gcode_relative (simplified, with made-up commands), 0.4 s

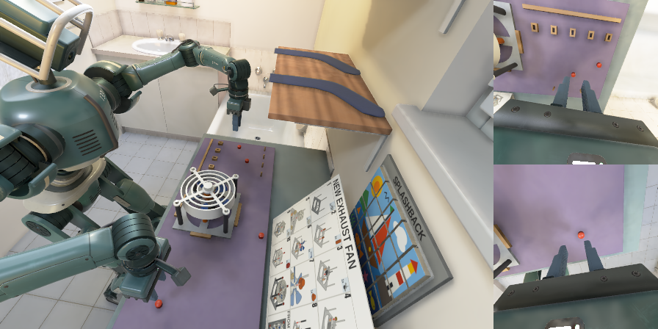R 428 -342 100, 0 0 -100, -2 -100 0, 33. L 505 227 188, 1 1 -100, 11 99 1, 23. Base. Camera 622 -532 675, -6 75 -66, 99 15 7

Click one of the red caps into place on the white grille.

T1 G91 G1 X-1.9 Y-11.8 Z-39.4
